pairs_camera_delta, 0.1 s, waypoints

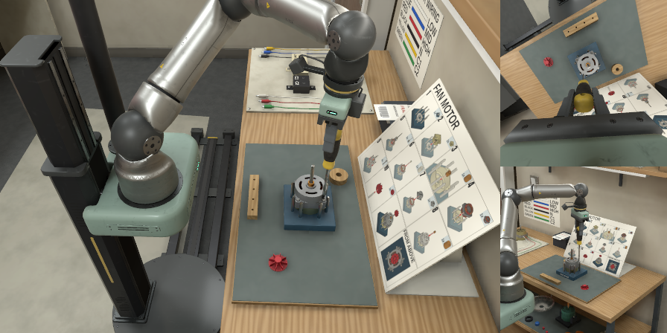R 162 -53 828, -1 71 70, 39 -64 66, 31. Base. Camera 802, -2 -72 -69

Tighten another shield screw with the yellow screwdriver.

position x=+0 y=+1 z=-1 rotation rx=-0.8 ry=-36.6 rz=-35.2 grip=-9 | base forward=+0 left=+0 turn_left=+0.0
